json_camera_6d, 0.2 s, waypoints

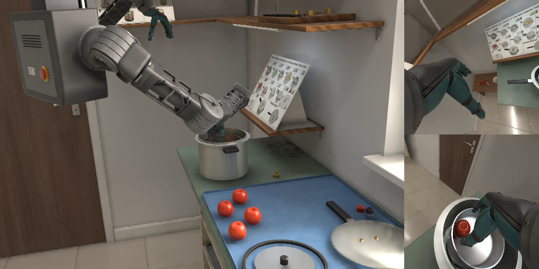R 52 9 1665, -13 97 20, -49 -24 84, 52, tips 15 1 125, 15 92 125, 6 43 74, -10 40 66. L -187 -441 1810, 6 95 31, -74 25 -63, 96, tips 15 12 123, 21 -106 124, 4 -106 125, -13 -107 122. Base. Camera 687, -6 -95 -31
{"right": {"position": [0.052, 0.009, 1.665], "rotation": [-0.862, -0.009, -0.506, -0.489, -0.242, 0.838], "gripper": 0.052, "thumb": [0.015, 0.001, 0.125], "index": [0.015, 0.092, 0.125], "middle": [0.006, 0.043, 0.074], "ring": [-0.010, 0.040, 0.066]}, "left": {"position": [-0.187, -0.441, 1.810], "rotation": [0.673, 0.190, -0.715, -0.737, 0.247, -0.629], "gripper": 0.096, "thumb": [0.015, 0.012, 0.123], "index": [0.021, -0.106, 0.124], "middle": [0.004, -0.106, 0.125], "ring": [-0.013, -0.107, 0.122]}, "base": [0.000, 0.000, 0.000]}

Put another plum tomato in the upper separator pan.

{"right": {"position": [0.064, -0.016, 1.643], "rotation": [-0.905, -0.036, -0.424, -0.403, -0.248, 0.881], "gripper": 0.052, "thumb": [0.015, 0.001, 0.125], "index": [0.015, 0.092, 0.125], "middle": [0.006, 0.043, 0.074], "ring": [-0.010, 0.040, 0.065]}, "left": {"position": [-0.187, -0.440, 1.810], "rotation": [0.673, 0.190, -0.715, -0.737, 0.246, -0.629], "gripper": 0.096, "thumb": [0.015, 0.012, 0.123], "index": [0.021, -0.106, 0.124], "middle": [0.004, -0.106, 0.125], "ring": [-0.013, -0.107, 0.122]}, "base": [0.000, 0.000, 0.000]}
